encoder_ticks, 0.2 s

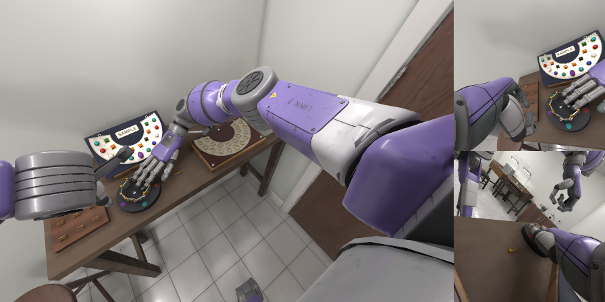R joints 100 17 -120 41 -12 69 53, 531 -45 -9, 0 33 -94, -44 85 30, 30, tips 55 104 74, 26 143 97, 4 153 102, -17 144 98. L joints 129 31 -119 129 55 -89 132, 439 106 125, 0 0 -100, -88 -48 0, 4, tips 18 -33 106, 18 -61 108, 6 -43 74, -10 -40 66. Torso joints 431. Base. Head -34 52. Camera 148 -41 507, 51 -34 -79, -56 -83 0
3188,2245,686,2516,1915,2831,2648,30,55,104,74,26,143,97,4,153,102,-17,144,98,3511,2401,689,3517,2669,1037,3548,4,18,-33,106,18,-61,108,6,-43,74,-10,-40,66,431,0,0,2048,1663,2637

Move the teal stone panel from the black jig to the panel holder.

3184,2242,681,2512,1904,2827,2635,15,55,104,74,33,133,106,4,153,102,-17,145,98,3480,2311,723,3440,2757,966,3674,4,17,-33,106,18,-61,108,6,-44,74,-10,-40,66,432,0,0,2048,1664,2637
